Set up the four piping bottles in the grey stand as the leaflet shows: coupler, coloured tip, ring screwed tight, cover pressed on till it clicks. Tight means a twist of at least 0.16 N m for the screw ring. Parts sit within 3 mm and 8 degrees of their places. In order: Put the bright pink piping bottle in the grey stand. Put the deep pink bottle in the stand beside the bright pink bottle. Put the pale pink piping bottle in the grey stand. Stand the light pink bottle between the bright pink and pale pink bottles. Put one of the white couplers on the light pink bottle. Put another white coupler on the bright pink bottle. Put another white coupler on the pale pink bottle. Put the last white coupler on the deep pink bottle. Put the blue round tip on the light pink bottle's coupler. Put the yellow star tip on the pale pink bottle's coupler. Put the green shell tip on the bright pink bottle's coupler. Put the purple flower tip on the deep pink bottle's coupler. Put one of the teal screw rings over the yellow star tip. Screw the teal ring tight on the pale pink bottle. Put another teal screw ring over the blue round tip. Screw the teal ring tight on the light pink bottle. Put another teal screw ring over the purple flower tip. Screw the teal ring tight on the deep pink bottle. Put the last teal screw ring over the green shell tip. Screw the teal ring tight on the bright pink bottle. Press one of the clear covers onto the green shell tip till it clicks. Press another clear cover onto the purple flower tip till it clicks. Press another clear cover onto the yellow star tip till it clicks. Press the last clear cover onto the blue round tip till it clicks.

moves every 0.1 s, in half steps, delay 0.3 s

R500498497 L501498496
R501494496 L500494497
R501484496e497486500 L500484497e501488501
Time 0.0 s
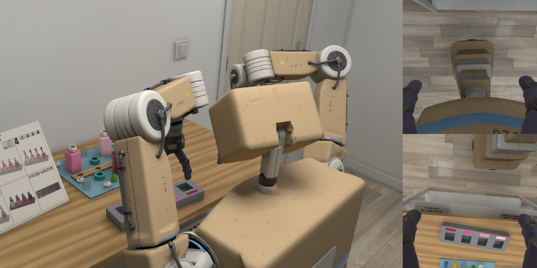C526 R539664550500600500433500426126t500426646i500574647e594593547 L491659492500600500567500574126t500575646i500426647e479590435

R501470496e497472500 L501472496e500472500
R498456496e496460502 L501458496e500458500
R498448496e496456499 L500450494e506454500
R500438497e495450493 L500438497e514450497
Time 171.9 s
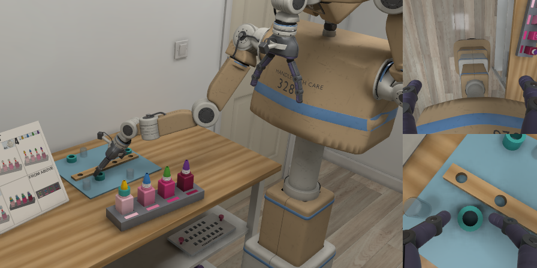C526 R423735632447584514526500597050t500466646i500533647e518665623 L559609538500600500429500571126t500575646i500426647e618538526

R503500500500500500500
R506496500
hold
hold
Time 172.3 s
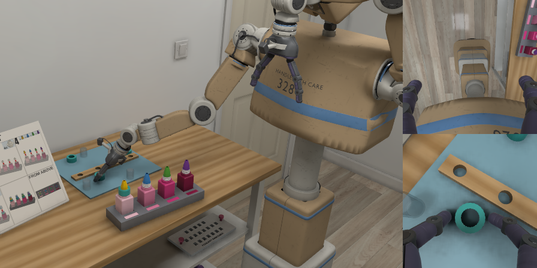C526 R423740632448584515526499596049t500467646i500532647e515664624 L559609538500600500429500571126t500575646i500426647e618538526

Rt500505500i500495500
hold
Rt500505500i500495500
Rt500505500i500495500
Rt500505500i500495500
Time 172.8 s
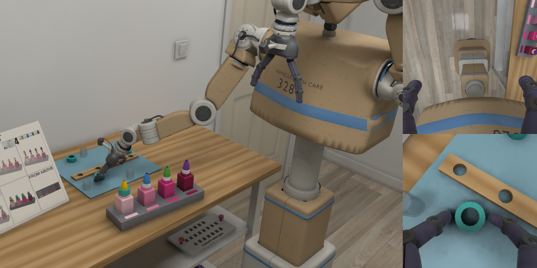C526 R423740632448584514526500596047t500468646i500532647e516664624 L559609538500600500429500571126t500575646i500426647e618538526

R503496500t500505500i500495500
Rt500501499i500497499
Rt500504499i500492498
Rt500507498i500487496
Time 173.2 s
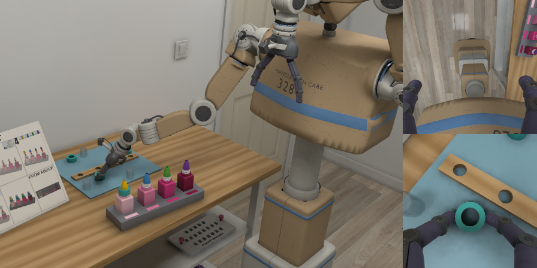C526 R423740632448584514526500596035t500474646i500526647e516664624 L559609538500600500429500571126t500575646i500426647e618538526

Rt500509497i500487496
R503494500t500510497i500487496
R503492500
R504486498
R515474492500494500500
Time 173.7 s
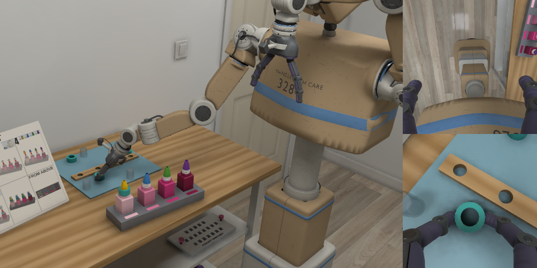C526 R423740632448584514526500596033t500475646i500524646e515664624 L559609538500600500429500571126t500575646i500426647e618538526

R529460483500488500500
R554448468500480500500
R574442451500470500500
R585440442500466500500
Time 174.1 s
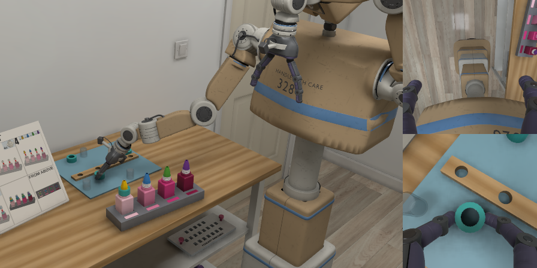C526 R424738631448584514525500597033t500475646i500525646e518665623 L558609538500600500429500571126t500575646i500426647e618538526

R585440442500464500500e584522512
R585442442500464500500
R587442444500464500500
R585442442500464500500
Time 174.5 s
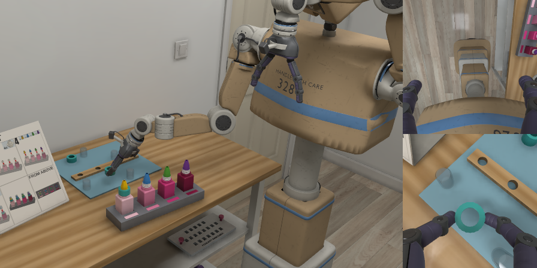C526 R436727622446584504507500600033t500475646i500524646e535671622 L559609538500600500429500571126t500575646i500426647e618538526

R584440444500464500500
R587440441500462500500
R587442441500462500500
R580454445499466499500
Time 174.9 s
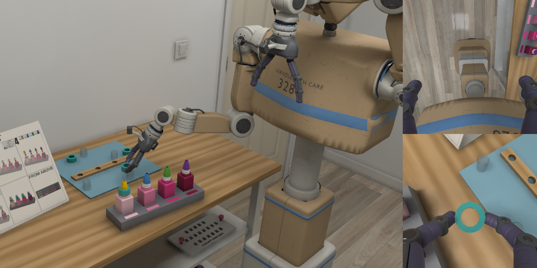C526 R453715610446584490482500598033t500475646i500524646e550674626 L559609538501600500429500571126t500575646i500426647e618538526

R574462449500468497500
R558474461500476497500
R544482473500482497500
R526490483499490499500
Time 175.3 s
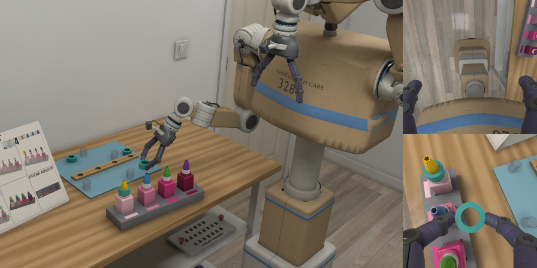C526 R470705598450583477458499591033t500475646i500524646e554675641 L559609538500600500429500571126t500575646i500426647e618538526

hold
hold
hold
Re505500494
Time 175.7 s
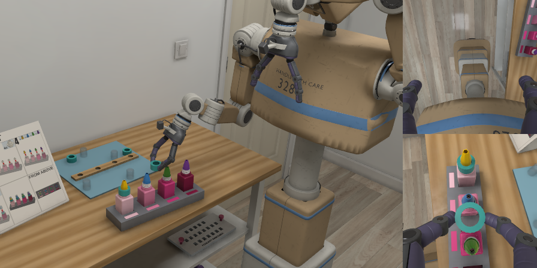C526 R479701592454584471446500584033t500475646i500524646e551674650 L559609538500600500429500571126t500575646i500426647e618538526

R503496500e512502492
Re519502491
R503496500e522502488
R501496499e520502481
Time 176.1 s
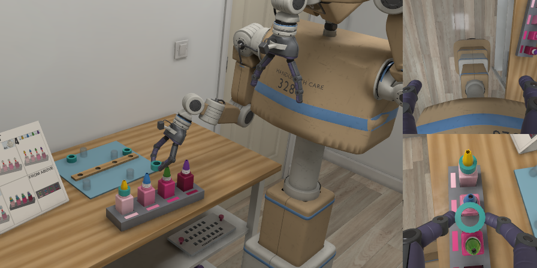C526 R479701592454584471446500584033t500475646i500524646e552674649 L559609538500600500429500571126t500575646i500426647e618538526

R488498489e507502466
R472500480
R465502476
R468502479
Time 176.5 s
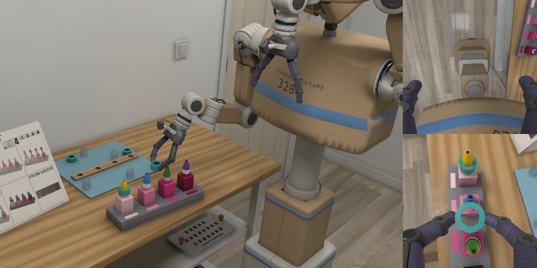C526 R479701592454584471446500584033t500475646i500524646e556674647 L559609538500600500429500571126t500575646i500426647e618538526

R482502487
R496504496
R504512501
R506522503
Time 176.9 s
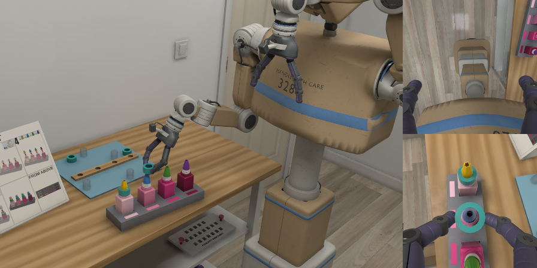C526 R472702587454584471446500584033t500475646i500524646e553675638 L558609538500600500429500571126t500575646i500426647e618538526

R504530501
R503530500
R501522499
R503514500
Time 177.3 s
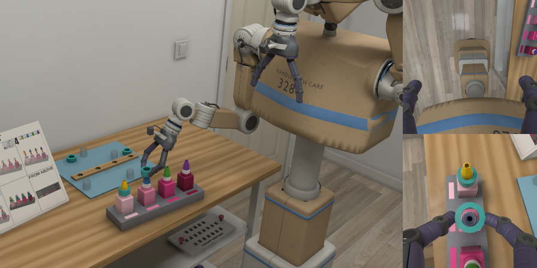C526 R471705587454584471446500584033t500475646i500524646e555675635 L559609538500600500429500571126t500575646i500426647e618538526

hold
R504500501
hold
hold
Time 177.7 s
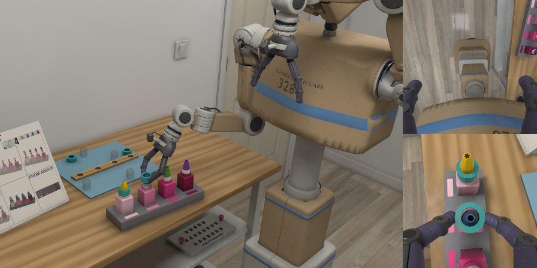C526 R471711586454584471446500584033t500475646i500524646e559674631 L559609538500600500429500571126t500575646i500426647e618538526

R501498501
R501500501
R501504501
R504508501
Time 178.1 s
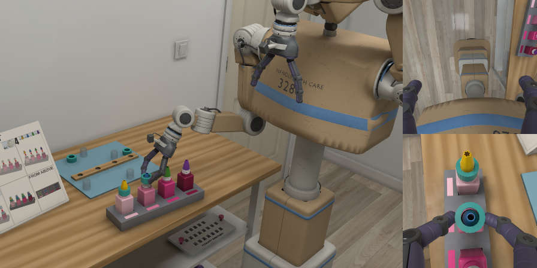C526 R471711587454584471446500584033t500475646i500524646e559674631 L559609538500600500429500571126t500575646i500426647e618538526

R504508501
R504508501
R501504501
R503504500
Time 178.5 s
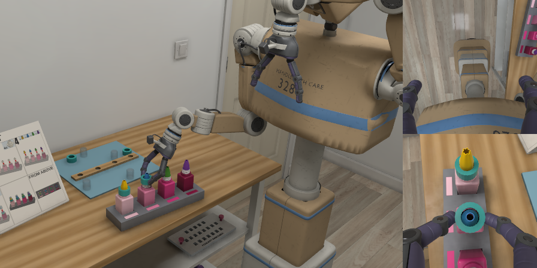C526 R471713587454584471446500584033t500475646i500524646e560674630 L559609538500600500429500571126t500575646i500426647e618538526

hold
R503498500
hold
hold
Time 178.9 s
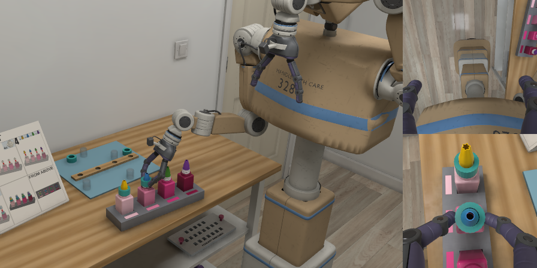C526 R471714587454584471446500584033t500475646i500525646e561674629 L559609538500600500429500571126t500575646i500426647e618538526

Re491504516
Re481506542
Re470506559
Re466502558
Re461500554
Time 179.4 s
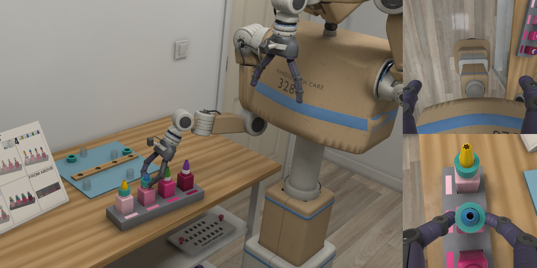C526 R471714587454584471446500584033t500475646i500525646e560674630 L559609538500600500429500571126t500575646i500426647e618538526

Re457496550
Re451492547
Re444488549
Re438484547
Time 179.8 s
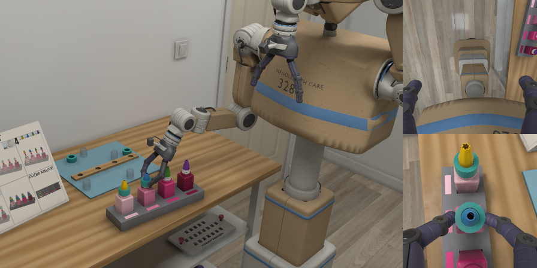C526 R471714587454584471446499584033t500475646i500524646e553675643 L559609538500600500429500571126t500575646i500426647e618538526

R503498500e433478544
R503498500499498499500t500507498i500489497e430474539
R503498500499496499500t500503499i500496499e453480522
R503498500499494499500t500499500i500501500e482494505
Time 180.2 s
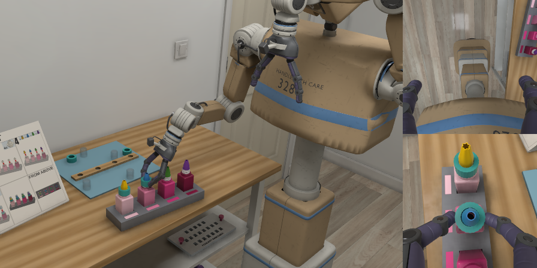C526 R471714587453584471446499584033t500475646i500524646e541672655 L559609538500600500429500571126t500575646i500426647e618538526

R503498500500492500500t500497500i500503500
R503498500503490500500t500496500i500505500
R501496499517470499500t500493500i500508500e473500467
R500496497534446498500i500506500
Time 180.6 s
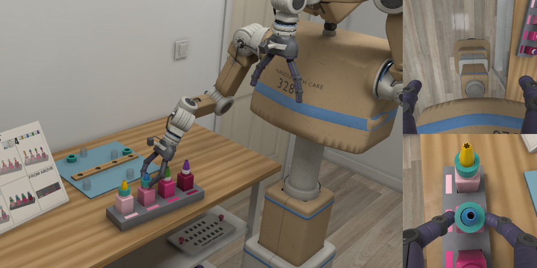C526 R471714587455584469444500583035t500474646i500526646e532668661 L559609538500600500429500571126t500575646i500426647e618538526

R498494493544432499500e416484420
R498494490541432497500e369440459
R497496497537438496500e350404493
R499498510534444493500e371398493
